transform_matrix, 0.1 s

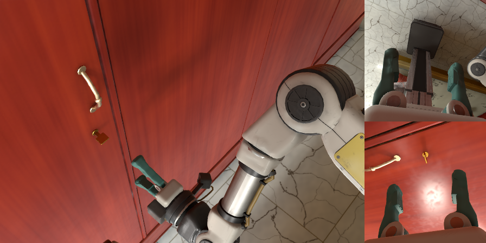R 538 -125 1090, 99 -14 0, 1 2 -100, 72. L 393 87 1194, 0 0 -100, 0 -100 0, 72. Camera 291 114 1816, 29 -44 -85, -83 -56 1
right matrix: -0.144 0.005 0.990 0.538 -0.989 0.017 -0.144 -0.125 -0.017 -1.000 0.003 1.090; gripper: 0.072
left matrix: 1.000 0.000 -0.002 0.393 0.000 -1.000 0.001 0.087 -0.002 -0.001 -1.000 1.194; gripper: 0.072

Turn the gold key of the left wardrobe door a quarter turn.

done
